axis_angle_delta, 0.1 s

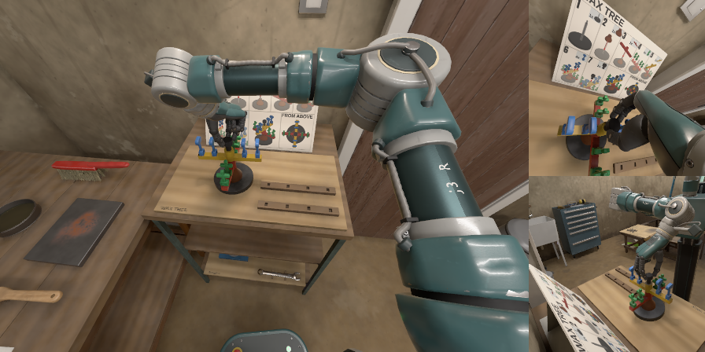R 569 62 1041, 0 0 -100, 81 -58 0, 21, tips 17 28 124, 24 63 126, 6 65 126, -10 41 56, -22 42 51. Camera 133 -6 1375, 66 -5 -75, -8 -100 0

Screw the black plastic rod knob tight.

position: -0.1 -0.1 -0.1; rotation: -0.04 0.01 -1.00 7.6; gripper: 2.1; thumb: -0.1 -0.1 0.0; index: 0.0 0.1 -0.1; middle: 0.1 0.1 0.0; ring: 0.1 -0.1 0.1; little: 0.0 -0.1 0.1
